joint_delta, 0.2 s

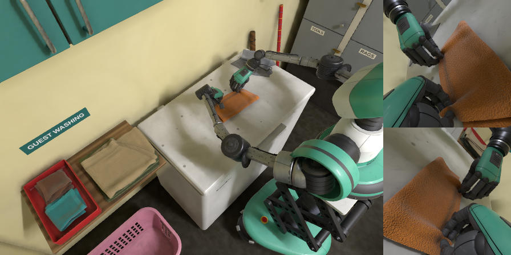R joints 79 25 -80 51 109 -62 -73, 627 -104 866, 11 -1 -99, 8 100 0, 5, tips 16 43 119, 21 61 123, 4 65 123, -13 66 122, -28 68 110. L joints 71 18 -58 49 88 -66 -70, 641 74 866, 15 1 -99, -10 99 -1, 4, tips 17 -45 118, 21 -62 123, 4 -65 123, -13 -67 122, -28 -69 109. Torso joints 262. Base. Camera 39 695 1906, 45 -34 -83, -65 -76 -4

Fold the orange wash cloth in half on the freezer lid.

R500496500496498500501495t503523488i499483494m500490497r500495500l500496500 L501496498496497501501496t503479489i499515495m500510497r500505500l500505500 B500500500
